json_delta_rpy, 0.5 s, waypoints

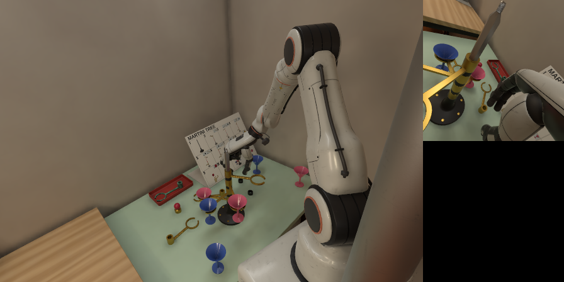R 581 -111 166, -2 1 -100, 65 76 0, 41, tips 21 35 176, 33 97 178, 9 98 178, -14 57 94, -30 55 84. Base. Camera -106 367 790, 78 -41 -48, -51 -86 -9

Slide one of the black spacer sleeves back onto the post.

{"arm": {"position": {"x": -9.3, "y": -66.4, "z": -122.2}, "rotation": {"roll": 0.9, "pitch": -2.2, "yaw": -3.0}, "thumb": {"thumb_x": 0.2, "thumb_y": 0.5, "thumb_z": 0.0}, "middle": {"middle_x": 0.0, "middle_y": -0.2, "middle_z": -0.1}, "ring": {"ring_x": -0.1, "ring_y": 0.0, "ring_z": 0.1}, "little": {"little_x": 0.4, "little_y": 0.1, "little_z": -0.5}}, "base": {"forward": 0.1, "left": -0.1, "turn_left": 0.0}}
